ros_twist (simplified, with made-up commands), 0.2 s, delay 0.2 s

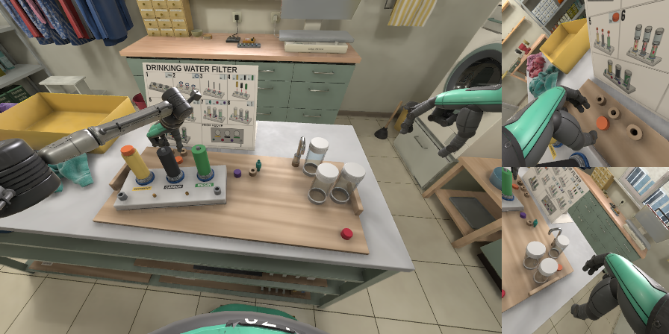R 472 -326 1121, 2 1 -100, 86 51 2, 68, tips 15 5 124, 24 89 125, 6 89 125, -10 40 66, -22 39 60. L 573 353 941, 0 0 -100, -28 -96 0, 45, tips 15 -17 124, 24 -76 125, 6 -77 126, -10 -40 66, -21 -39 59. Base. Head 7 45. Camera 100 10 1390, 67 9 -74, 12 -99 -1

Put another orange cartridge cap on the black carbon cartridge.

right_twist: {linear: {x: 0.000, y: 0.000, z: 0.000}, angular: {x: 0.00, y: 0.00, z: 0.00}}
right_gripper: {position: 0.068}
right_thumb: {thumb_x: 0.000, thumb_y: 0.000, thumb_z: 0.000}
right_index: {index_x: 0.000, index_y: 0.000, index_z: 0.000}
right_middle: {middle_x: 0.000, middle_y: 0.000, middle_z: 0.000}
right_ring: {ring_x: 0.000, ring_y: 0.000, ring_z: 0.000}
right_little: {little_x: 0.000, little_y: 0.000, little_z: 0.000}
left_twist: {linear: {x: 0.005, y: 0.001, z: -0.064}, angular: {x: 0.00, y: -0.03, z: 0.48}}
left_gripper: {position: 0.044}
left_thumb: {thumb_x: 0.000, thumb_y: 0.000, thumb_z: 0.000}
left_index: {index_x: 0.000, index_y: 0.000, index_z: 0.000}
left_middle: {middle_x: 0.000, middle_y: 0.000, middle_z: 0.000}
left_ring: {ring_x: 0.000, ring_y: 0.000, ring_z: 0.000}
left_little: {little_x: 0.000, little_y: 0.000, little_z: 0.000}
cmd_vel: {linear: {x: 0.000, y: 0.000}, angular: {z: 0.00}}
head: {pan: 0.00, tilt: 0.00}
